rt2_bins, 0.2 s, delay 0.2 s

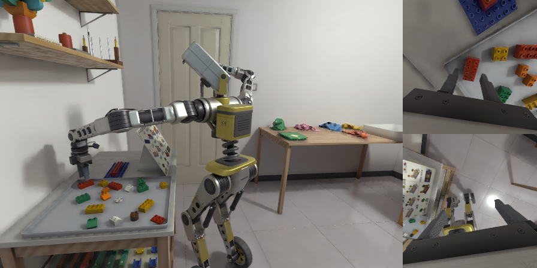R 345 -205 429, 0 0 -100, 0 -100 0, 110. L 338 630 58, 0 -1 -100, -98 -21 0, 48. Base. Camera -688 777 503, 72 -64 -25, -66 -75 1

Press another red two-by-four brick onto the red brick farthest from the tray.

0 128 128 128 128 128 128 0 127 127 122 128 128 128 143 128 128 128
